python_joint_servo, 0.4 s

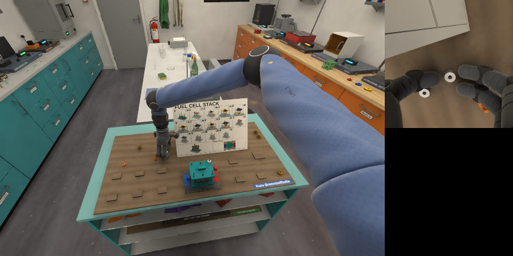R joints 94 6 -116 87 -64 4 5, 758 107 18, 1 0 -100, -97 24 -1, 25, tips 0 -25 159, 15 23 160, -15 23 160. Torso joints 776. Base. Head -4 42. Camera 142 -8 758, 74 -5 -67, -6 -100 0
arm.servo_j([1.633, 0.106, -2.029, 1.521, -1.124, 0.070, 0.093])
arm.gripper.move(0.025)
arm.move_thumb(0.000, -0.025, 0.159)
arm.move_index(0.015, 0.023, 0.160)
arm.move_middle(-0.015, 0.023, 0.160)
torso.move(0.776)
base.move(0.000, 0.000, 0.000)
head.move(-0.063, 0.733)

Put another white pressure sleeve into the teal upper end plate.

arm.servo_j([1.624, 0.104, -2.032, 1.514, -1.119, 0.062, 0.090])
arm.gripper.move(0.026)
head.move(-0.066, 0.733)
